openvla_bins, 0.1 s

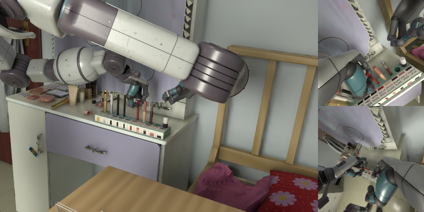R 15 -28 1249, -91 40 -10, -3 19 98, 15, tips 24 33 134, 26 83 135, 9 54 92. L -90 2 1367, -4 92 38, -52 31 -79, 1, tips 23 -42 132, 27 -72 134, 8 -56 78. Base. Camera 551, 8 -94 -33

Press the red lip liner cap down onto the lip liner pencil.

128 128 128 128 128 128 32 128 128 128 128 128 128 128 128 128 128 128 128 128 128 128 16 128 130 128 128 126 128 128 128 128 128 128 128
